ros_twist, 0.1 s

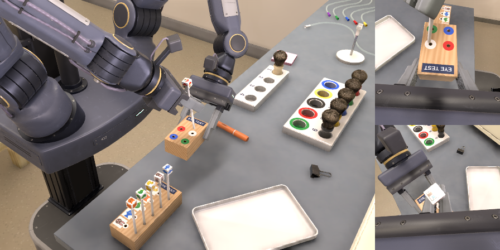R 418 -10 218, 37 65 -66, 87 -50 0, 4. L 397 16 121, 6 -75 -66, -100 -9 1, 60. Camera 786 -548 695, -45 63 -63, 81 59 0

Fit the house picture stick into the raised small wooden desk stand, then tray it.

right_twist: {linear: {x: 0.003, y: 0.006, z: -0.005}, angular: {x: 0.00, y: 0.00, z: 0.00}}
right_gripper: {position: 0.000}
left_twist: {linear: {x: 0.000, y: 0.000, z: 0.000}, angular: {x: 0.00, y: 0.00, z: 0.00}}
left_gripper: {position: 0.050}
